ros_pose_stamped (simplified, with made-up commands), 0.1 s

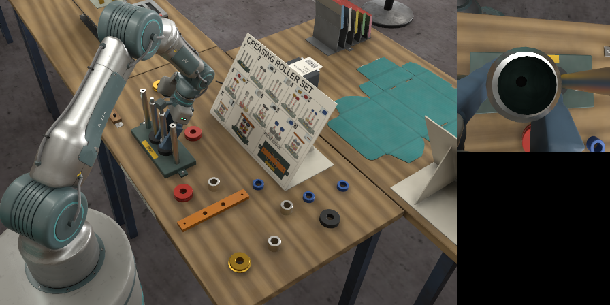R 493 248 63, -45 22 -86, 45 89 0, 36. Base. Camera -122 -680 1111, 49 50 -71, 72 -70 0
pose: {position: {x: 0.4932, y: 0.2482, z: 0.0626}, orientation: {x: -0.223, y: -0.939, z: -0.058, w: 0.254}}
gripper: {position: 0.0362}
base: {forward: 0.0000, left: 0.0000, turn_left: 0.000}

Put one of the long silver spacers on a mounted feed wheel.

pose: {position: {x: 0.4922, y: 0.2485, z: 0.0620}, orientation: {x: -0.223, y: -0.939, z: -0.057, w: 0.255}}
gripper: {position: 0.0470}
